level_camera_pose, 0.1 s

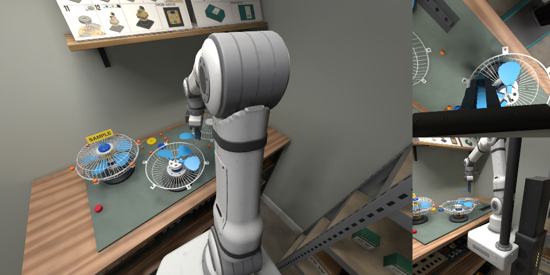R -36 464 531, 2 100 0, -7 0 -100, 13. Base. Camera 707, 0 67 74, 100 0 0
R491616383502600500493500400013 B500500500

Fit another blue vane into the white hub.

R476620374501600501520500402000
